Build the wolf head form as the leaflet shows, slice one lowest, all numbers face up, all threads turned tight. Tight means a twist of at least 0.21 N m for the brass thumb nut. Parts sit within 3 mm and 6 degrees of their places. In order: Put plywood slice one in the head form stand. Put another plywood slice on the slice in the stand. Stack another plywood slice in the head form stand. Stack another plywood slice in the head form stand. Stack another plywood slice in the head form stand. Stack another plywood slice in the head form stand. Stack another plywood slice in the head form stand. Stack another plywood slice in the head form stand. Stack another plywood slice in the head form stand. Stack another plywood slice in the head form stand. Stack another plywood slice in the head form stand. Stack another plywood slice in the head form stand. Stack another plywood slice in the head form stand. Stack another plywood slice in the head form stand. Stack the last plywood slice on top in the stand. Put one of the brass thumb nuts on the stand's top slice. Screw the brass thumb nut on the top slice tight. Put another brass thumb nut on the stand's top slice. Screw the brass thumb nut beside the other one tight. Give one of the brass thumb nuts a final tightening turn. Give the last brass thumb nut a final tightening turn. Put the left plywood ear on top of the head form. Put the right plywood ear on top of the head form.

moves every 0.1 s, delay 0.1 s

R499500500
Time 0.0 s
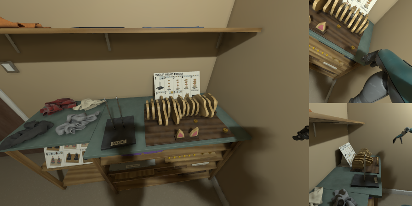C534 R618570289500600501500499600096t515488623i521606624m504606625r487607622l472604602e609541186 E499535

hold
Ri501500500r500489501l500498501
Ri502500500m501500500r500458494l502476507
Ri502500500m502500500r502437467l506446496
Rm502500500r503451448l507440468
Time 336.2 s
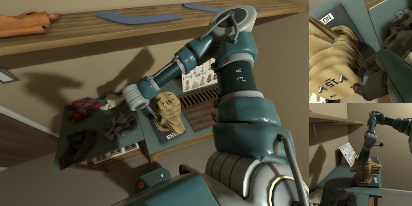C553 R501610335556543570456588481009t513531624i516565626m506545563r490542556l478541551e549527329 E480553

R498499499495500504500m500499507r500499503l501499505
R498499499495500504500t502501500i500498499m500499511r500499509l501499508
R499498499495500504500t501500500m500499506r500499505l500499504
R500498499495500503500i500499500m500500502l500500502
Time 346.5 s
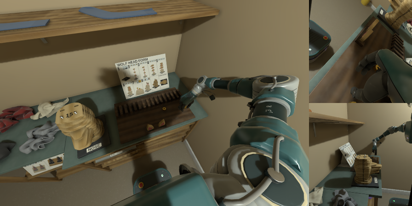C553 R553656357501600500410500457035t515521624i523572626m506572625r490540566l479539560e595561309 E480553

R453498509e476502520
R454498509e475503519
R457499508e476505516
R460499507501499501500e476505515
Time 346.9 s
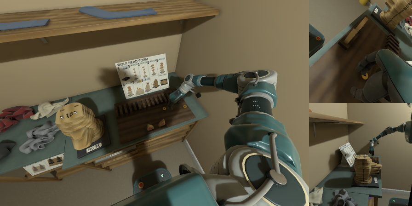C553 R534656361501600500410500457035t515521624i523572626m506572625r490540566l479539560e585562316 E480553

R467499506
R475499504
R487499501
hold
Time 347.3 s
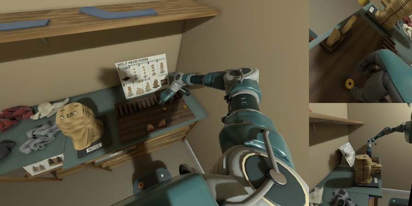C553 R520656365500600500410500457035t515521624i523572626m506572625r490540566l479539560e577564321 E480553

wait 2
R499499499
hold
R499499499
hold
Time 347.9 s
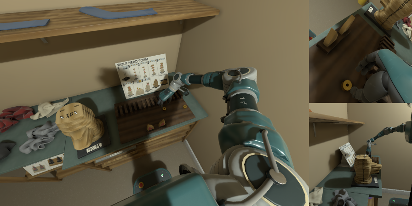C553 R518656365500600500410500457035t515521624i523572626m506572625r490540566l479539560e576564322 E480553

hold
R500503499500503499500
R500507500500507499500
R501510500500509500500
R501511501500510500500e504512495
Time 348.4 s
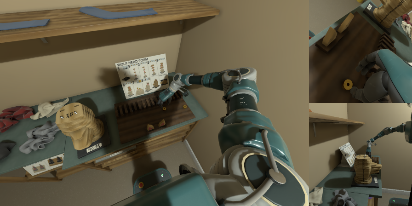C553 R519657365500600500409500459035t515521624i523572626m506572625r490540566l479539560e576565321 E480553

R501513500500509500500
R501514499500507500500
R500514500
R499514499
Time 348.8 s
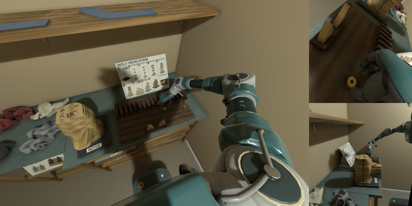C553 R519663366500600500404500473035t515521624i523572626m506572625r490540566l479539560e578569320 E480553

R499514499501501500500
R500513499t500503500i500496500m500497500
R499508498500501500500t500505500i500494500m500495500
R499502498500501500500t500505500i500494500m501495500
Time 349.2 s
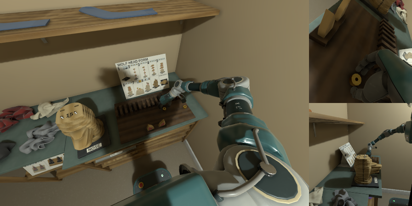C553 R519670366500600500403500475034t515522624i523571626m506571626r490540566l479539560e576573320 E480553

Rt500505500i500494500m501495500
R500499498500499500500t500504500i500494500m500495500
R500499499t499500500i500498500m500494500
Rt500502499i500497499m500499499
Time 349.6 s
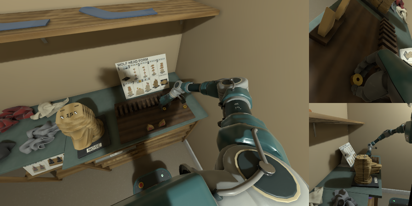C553 R519670366500600500403500475023t515527625i524564626m507565626r490540566l479539560e575574320 E480553

Rt501508498i500495498m500498498r500500499l500500499
Rt501513497i499493498m500497498r500500497l500500497
R499497498t501512498i499494499l501500497
R498488498r500500497
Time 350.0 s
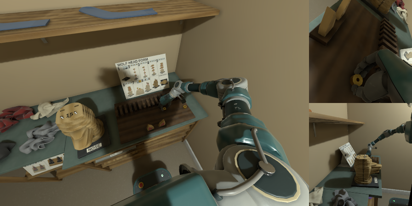C553 R519670366500600499403500475021t515527624i524563626m507564625r490540565l479539559e575574320 E480553

R496477498i499493498m499496499r500500497l501501497e505485502
R488468495500498500500r500500497
R479462491500496500500
R472459489500495499500t502511497r500500497l500500498
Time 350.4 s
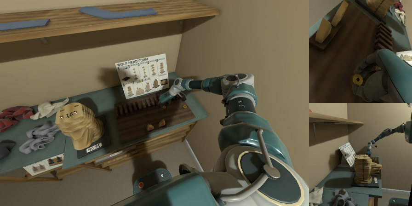C553 R517662365500600500404500474021t515528625i524563626m506564625r490540561l479540555e577568320 E480553

R468457489500495499500m500496498l500500498e496479506
R467457488500495500500t502512497m500495498r500501497l500500498e494477506
R467457488500495500500t502513496i498492497l500501498e492477506
R467457488500495500500
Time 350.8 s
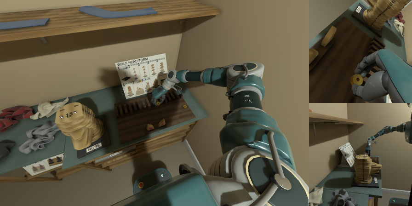C553 R504644361501600500406501467020t515528625i524563626m506563625r490540558l479540553e577558322 E480553

R467458487500495500500r499501499
R467458487500495500500l500501499
R467457488500495500500e484481507
R467457488500495500500r500501499e482480507
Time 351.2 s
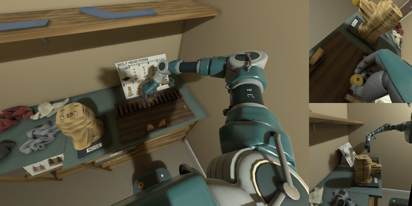C553 R490627356501600500409501460020t515528624i523563626m506563625r490542557l478541551e573550325 E480553

R467458487500495500500e481479506
R465461486500495500500e477483507
R462464486500495500500e474486507
R457470485500494500500e467487508
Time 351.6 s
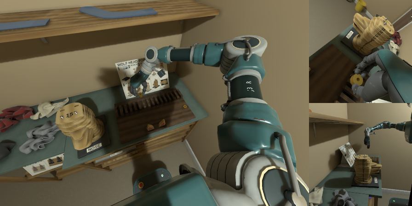C553 R476609351501600500412501453020t515528624i523563626m506563625r490542556l478542551e564541328 E480553

R454476483500493500500e461489508
R451483482500492501500e458494507
R450490482500492501500e455499506
R451496482500493500500e453502504
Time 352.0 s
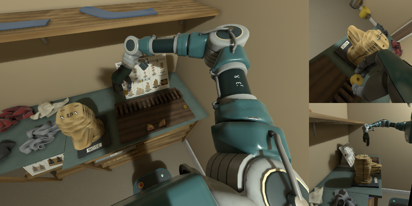C553 R457598345500600500417500444020t515528624i523563626m506563625r490542556l478542551e549536331 E480553

R454499483500494500500e454504502
R462499485500494501500e462505500
R472499489500496501500e472505499
R485500493e484503499
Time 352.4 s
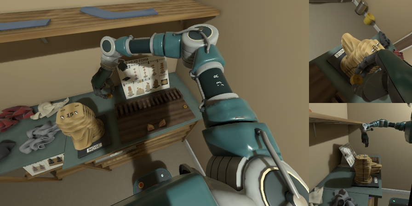C553 R438597339500600500423500436020t515528624i523563626m506563625r490542556l478542551e531537331 E480553

R495500497501499500500
R500499499
Rt501513497r500501500
hold
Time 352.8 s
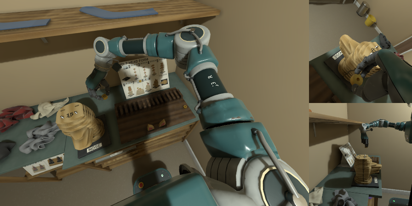C553 R434597337500600500425500434020t515528624i523563626m506563625r490542556l478542551e526537331 E480553

hold
R499500498
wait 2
R500500498
hold
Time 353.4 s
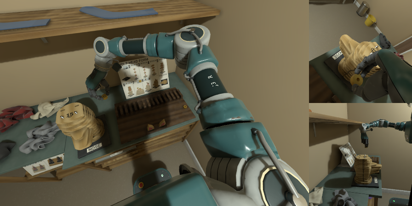C553 R434597337500600501425500434020t515528624i523563625m506563625r490543556l478542551e526537331 E480553

hold
B500504500
B498514501
B496528501
B494541502
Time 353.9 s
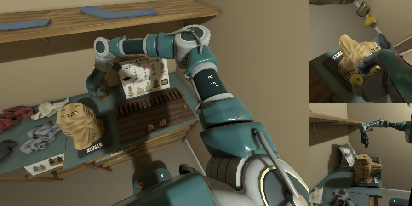C553 R434597337500600500424500434020t515528624i523563625m506563625r490543556l478542551e525537330 E480553

B493550502
B493555503
B493555503
B494550502
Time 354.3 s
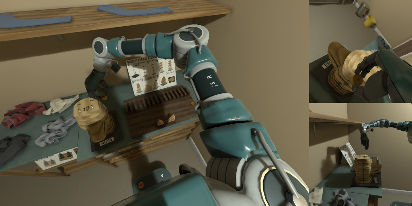C553 R434598337500600501425501434020t515528624i523563625m506563625r490543556l478542551e526537331 E480553

B495540501
R502499499 B496528501
B498513501
hold
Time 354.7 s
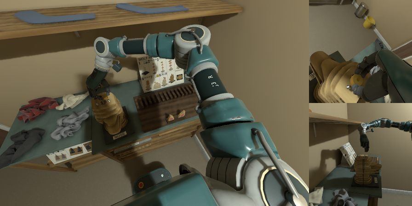C553 R435598338500600501425501434020t515528624i523563625m506563625r490543556l478542551e528537332 E480553

hold
hold
hold
hold
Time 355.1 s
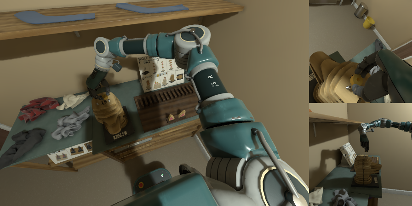C553 R434597337500600500424500434020t515528624i523563625m506563625r490543556l478542551e526537331 E480553

hold
hold
hold
hold
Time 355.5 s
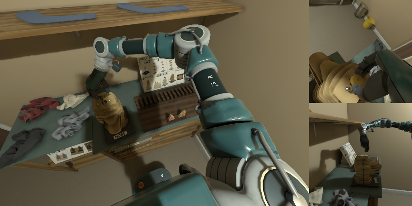C553 R434597337500600501425500434020t515528624i523563625m506563625r490543556l478542551e527537331 E480553

hold
R499501499
R500503500
R501504501
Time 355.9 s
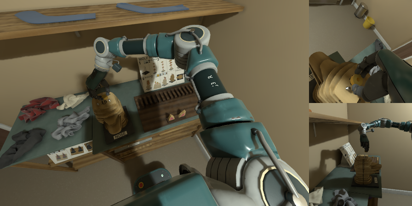C553 R434598337500600501425500434020t515528624i523563625m506563625r490543556l478542551e527537331 E480553

R501504501
R501504501
R501505501
R501505501
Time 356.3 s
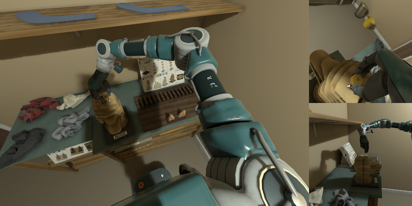C553 R435600339500600500425500434020t515528624i523563625m506563625r490543556l478542551e527538331 E480553

R500505501
R500504502
R501504501
R501504500
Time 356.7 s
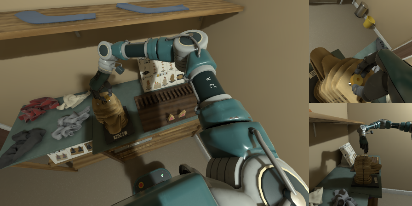C553 R435602340500600500425500434020t515528624i523563625m506563625r490543556l478542551e527540332 E480553

R500505500
R500505500t500514496i499492498
R500505500
R500505499
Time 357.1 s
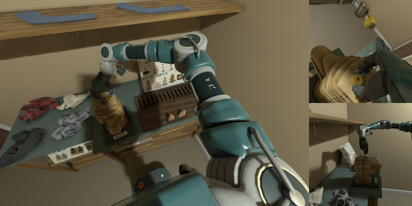C553 R436604340500600500425500434020t514528624i524563626m506563625r490543556l478542551e527542332 E480553

R499506498
R499505498
R499503498
R499500499500500500500t503513496
